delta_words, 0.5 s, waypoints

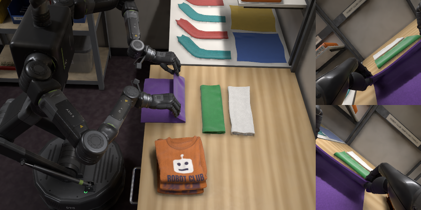R 73 1152 1033, 53 85 3, 84 -53 6, 0, tips 16 43 125, 22 54 126, 3 48 126, -13 47 122, -28 48 110. L 84 1149 1264, 53 85 -8, -84 53 12, 0, tips 16 -42 124, 22 -51 126, 3 -46 125, -13 -47 122, -28 -49 109. Base. Camera 2009, 0 74 68, 100 0 0

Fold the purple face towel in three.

R left 30 down 23 away 1 tipleft 4t506545471i497473486m503485491r500500500l500500500 L left 30 down 22 away 1 tipleft 4 open 1t506459473i496529484m503512493l500500500 B500500500
